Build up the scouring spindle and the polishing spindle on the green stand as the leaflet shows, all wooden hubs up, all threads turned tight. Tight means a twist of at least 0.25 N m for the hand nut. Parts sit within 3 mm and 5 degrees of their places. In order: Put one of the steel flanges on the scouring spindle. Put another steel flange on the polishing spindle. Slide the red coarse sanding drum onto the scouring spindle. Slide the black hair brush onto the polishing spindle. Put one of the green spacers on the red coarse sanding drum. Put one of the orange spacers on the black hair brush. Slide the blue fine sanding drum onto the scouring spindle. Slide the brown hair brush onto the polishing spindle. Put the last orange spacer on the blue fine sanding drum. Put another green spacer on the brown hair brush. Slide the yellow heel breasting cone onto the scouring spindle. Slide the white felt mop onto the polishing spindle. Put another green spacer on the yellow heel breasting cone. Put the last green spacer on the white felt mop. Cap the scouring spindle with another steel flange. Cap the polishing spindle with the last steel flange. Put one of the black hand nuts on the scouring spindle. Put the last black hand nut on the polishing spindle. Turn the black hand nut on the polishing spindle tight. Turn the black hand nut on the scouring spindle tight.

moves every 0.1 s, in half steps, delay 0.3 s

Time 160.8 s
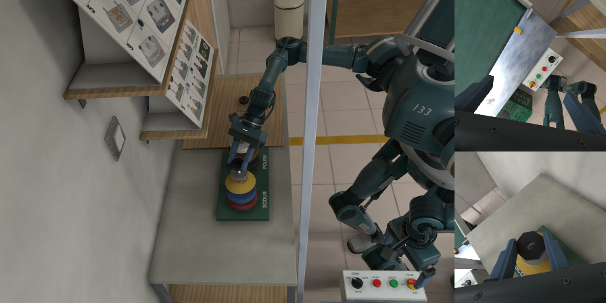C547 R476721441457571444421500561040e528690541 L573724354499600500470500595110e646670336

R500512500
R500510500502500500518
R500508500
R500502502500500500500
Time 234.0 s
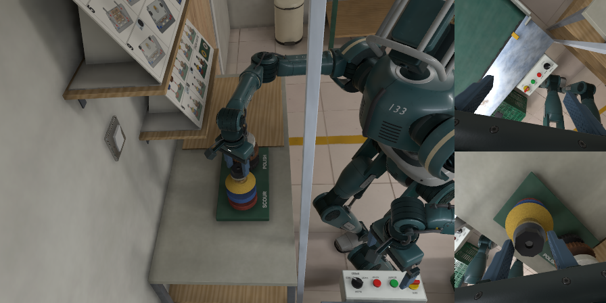C547 R477728442500600500416500555053e505683511 L564724355499600500463500593110e639669341

R500502498500390500500
R500502500500390500500
R500500500500390500500
R500498500500388500500
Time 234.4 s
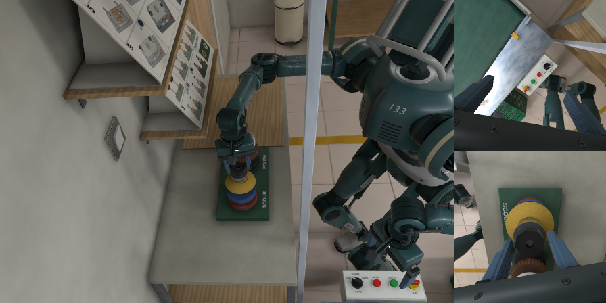C547 R477728442500600500403500475053e504684511 L564724355499600500463500593110e639669341

R500500500500388498500
R500500500500390498500
R500500500498390500500
R500500500498390500500
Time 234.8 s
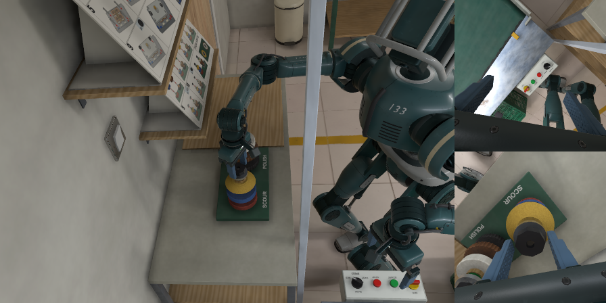C547 R477728442500600500454500411053e504685511 L564724355499600500463500593110e639669341

R500500500500390500500
R500500500500398500460
R500500500500438500460
R500500500500486500460
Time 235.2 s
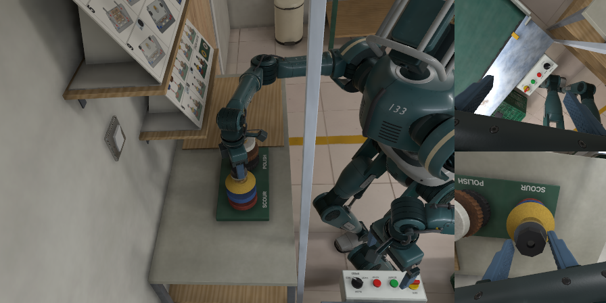C547 R477728442500600500535500406053e504686511 L564724355499600500463500593110e639669341

R498500500500542500490
R498500500502588500490e502492500
R498500500502608500490
R498500500502612500500
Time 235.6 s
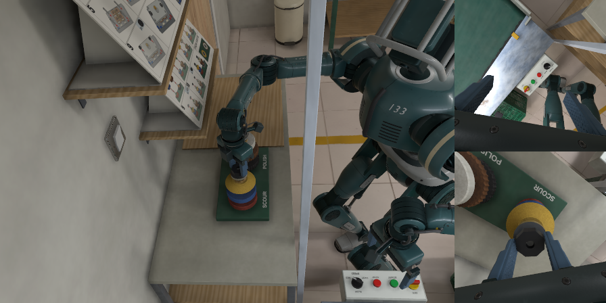C547 R477728442500600500562500422042e504686511 L564724355499600500463500593110e639669341

R498500502502612502500
R498500502502612502500
R498500502502610502500
R498500502502610500500
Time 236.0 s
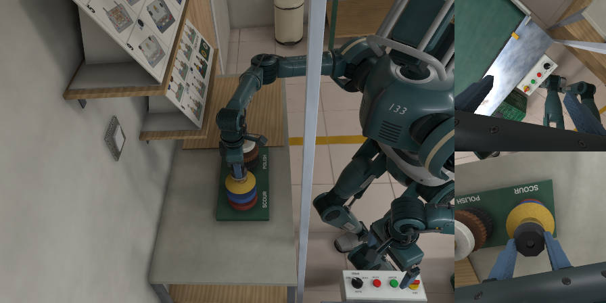C547 R477728442501600499488499401042e504685511 L564724355499600500463500593110e639669341

R498500502502610500500
R498500502502610500500
R498500502502612500500
R498498502502612498500
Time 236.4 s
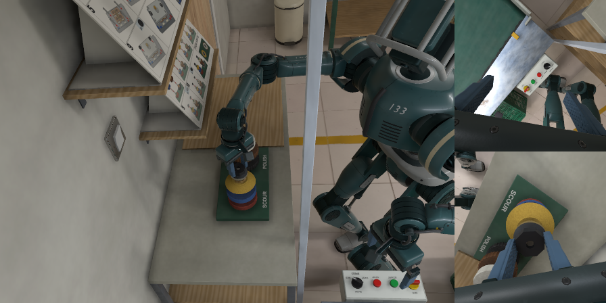C547 R477728442500600499418499442042e504685512 L564724355499600500463500593110e639669341

R498498502502610498500
R498498502502610500500
R498498502500612500500
R498498500500612500500e502488500
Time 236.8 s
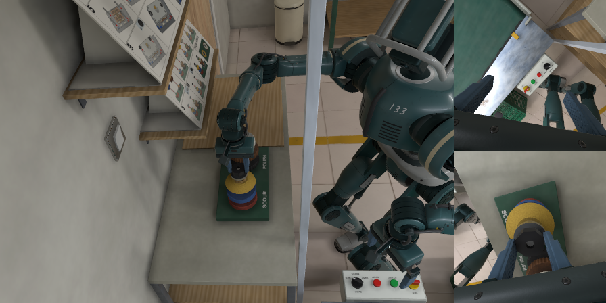C547 R477728442500600499402500521042e504684512 L564724355499600500463500593110e639669341

R498498502500610500500
R498498502500602500500
R498498502500564500500
R498498502500524500500
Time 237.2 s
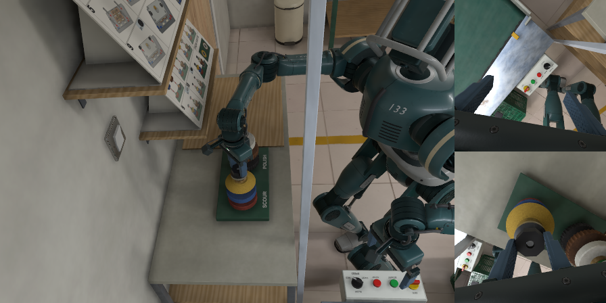C547 R477728442500600500450500587042e505683512 L564724355499600500463500593110e639669341

hold
hold
R498498500500498500511
R498498500500492500500
